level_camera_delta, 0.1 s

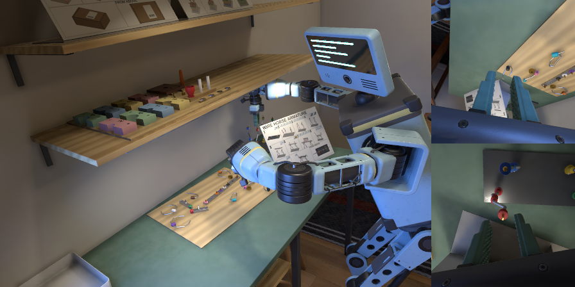R 163 698 1832, -1 100 0, 38 0 93, 32. L 77 687 1166, 27 84 46, -89 3 45, 22. Base. Camera 916, -5 40 92, 99 12 0

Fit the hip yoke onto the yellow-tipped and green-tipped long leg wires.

R500496500500500500500 L500500500500500500500 B500500500
